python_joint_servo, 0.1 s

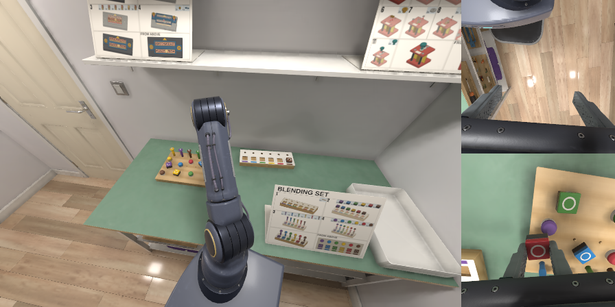R joints 37 33 -25 96 3 29 5, 316 -594 899, 6 -13 -99, 89 45 0, 33. L joints -7 -8 7 127 -20 67 23, 278 209 1109, 0 0 -100, 0 100 0, 110. Torso joints 590. Base. Head -67 46. Camera 3 -76 1606, 27 -64 -72, -92 -39 0
right.servo_j([0.651, 0.571, -0.435, 1.673, 0.047, 0.500, 0.079])
right.gripper.move(0.033)
left.servo_j([-0.127, -0.141, 0.119, 2.221, -0.349, 1.172, 0.399])
left.gripper.move(0.110)
torso.move(0.590)
base.move(0.000, 0.000, 0.000)
head.move(-1.171, 0.797)

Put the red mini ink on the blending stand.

right.servo_j([0.820, 0.547, -0.379, 1.654, 0.083, 0.512, -0.061])
right.gripper.move(0.022)
left.servo_j([-0.127, -0.141, 0.120, 2.221, -0.350, 1.172, 0.400])
head.move(-1.169, 0.797)
